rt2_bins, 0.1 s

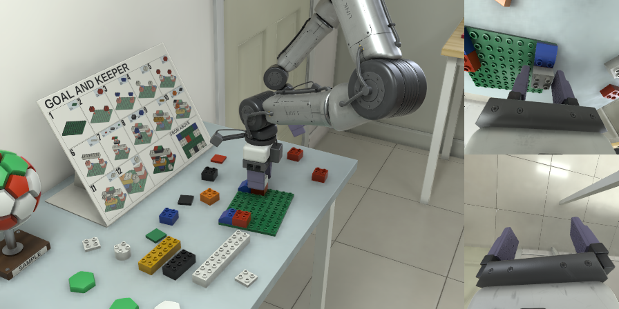R -101 -195 684, -37 36 -85, 37 90 22, 94. L 131 236 793, 0 -1 -100, -51 -86 0, 42. Base. Camera 393 1302 1492, -16 -85 -50, -98 19 -1

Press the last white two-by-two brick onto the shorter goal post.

0 128 128 128 128 128 128 0 128 128 131 128 128 127 142 128 128 128
